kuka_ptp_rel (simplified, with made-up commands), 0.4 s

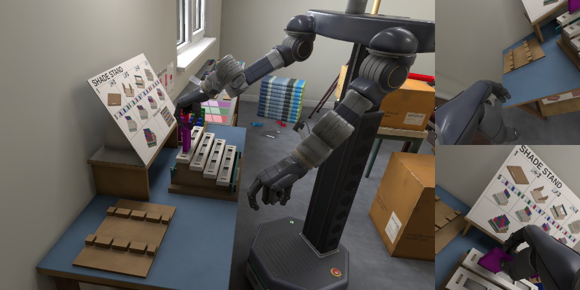R joints 2 63 -55 75 8 -104 74, 605 -53 242, 8 -4 -100, 85 -52 8, 11, tips 16 34 124, 23 60 125, 7 60 125, -10 43 56, -22 41 51. L joints -6 36 44 100 3 -101 -48, 503 329 181, 0 0 -100, -98 21 0, 58, tips 15 -10 124, 24 -84 126, 7 -83 126, -10 -40 66, -21 -39 60. Torso joints 623. Base. Camera 861 795 644, -35 -81 -47, -92 38 5

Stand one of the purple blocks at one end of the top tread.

R: PTP_REL {A1 0.48, A2 -1.46, A3 -0.45, A4 0.27, A5 -0.86, A6 1.33, A7 0.66}
R: GRIP(0.0)
L: GRIP(58.2)
